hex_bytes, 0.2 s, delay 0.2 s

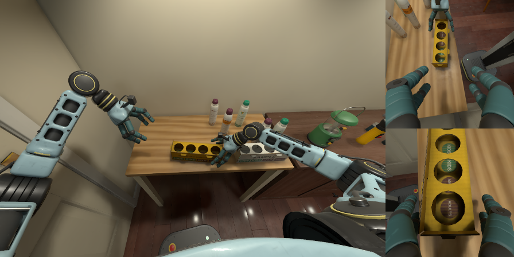R 118 569 347, -57 82 6, 10 0 100, 112, tips 19 -66 131, 19 66 131, -19 66 131, -19 -66 131. L -187 374 329, 57 82 -6, -10 0 -100, 76, tips 19 46 131, 19 -46 132, -19 -46 131, -19 46 131. Base. Head -12 48. Camera 617, 0 75 67, 100 0 0

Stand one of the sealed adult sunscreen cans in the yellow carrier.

8F182E5FC8088037EC3488008437F98007D17F88007DB7F98008227F980080080080080080051A800800800800800800800800800800800800800800800800800
